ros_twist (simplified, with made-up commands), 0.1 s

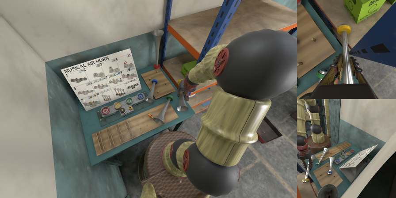R 387 -244 40, 25 -15 -96, -51 -86 0, 25. Camera 36 163 775, 47 -20 -86, -39 -92 0

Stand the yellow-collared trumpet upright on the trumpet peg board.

twist: {linear: {x: 0.007, y: 0.012, z: 0.065}, angular: {x: 0.00, y: 0.00, z: 0.00}}
gripper: {position: 0.014}
